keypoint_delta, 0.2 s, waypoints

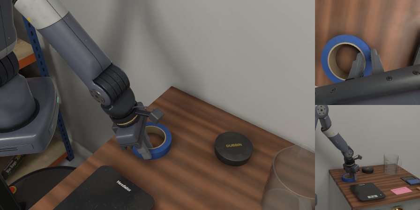R -25 601 478, 34 94 -4, -13 1 -99, 17. Camera 626, 0 68 73, 100 0 0

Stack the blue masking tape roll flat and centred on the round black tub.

R500497500498500484503500517
